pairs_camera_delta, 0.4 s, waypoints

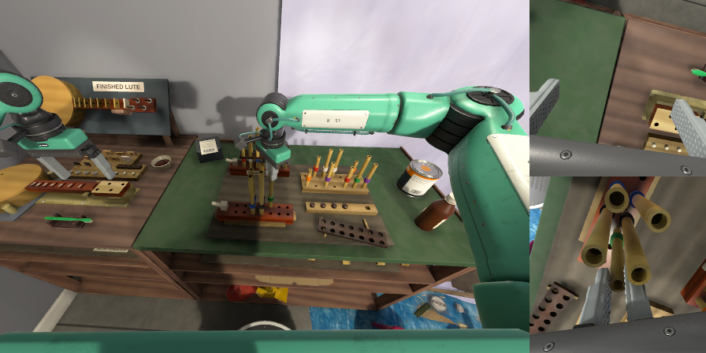R 21 -6 573, 0 71 70, -53 -59 60, 14. L -468 -7 469, 0 72 70, -100 0 0, 110. Base. Camera 1524, 0 -72 -70

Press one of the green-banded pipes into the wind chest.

R: position x=+1 y=+16 z=+15 rotation rx=+0.4 ry=-0.3 rz=+0.3 grip=-14 | L: position x=+0 y=+0 z=-1 rotation rx=+0.1 ry=+0.0 rz=+0.0 | base forward=+0 left=+0 turn_left=+0.0
